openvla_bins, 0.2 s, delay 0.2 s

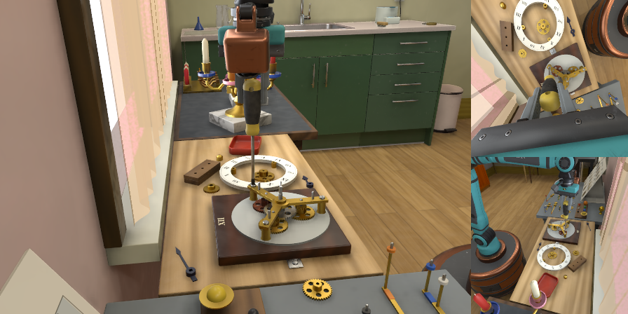R 31 -112 712, 2 92 39, 99 3 -13, 31. Camera 417, -3 -92 -39

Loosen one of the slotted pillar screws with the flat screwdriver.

128 128 129 126 52 95 50
